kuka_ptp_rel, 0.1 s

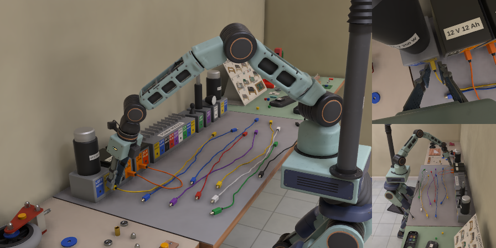R joints -49 47 -18 82 -2 35 42, 595 357 61, 38 0 -92, -2 -100 0, 25. Torso joints 307. Base. Camera -226 1261 661, 48 -81 -33, -86 -50 -3

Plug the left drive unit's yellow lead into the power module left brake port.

PTP_REL {A1 -0.53, A2 -1.72, A3 -1.58, A4 1.98, A5 0.13, A6 0.93, A7 2.22}
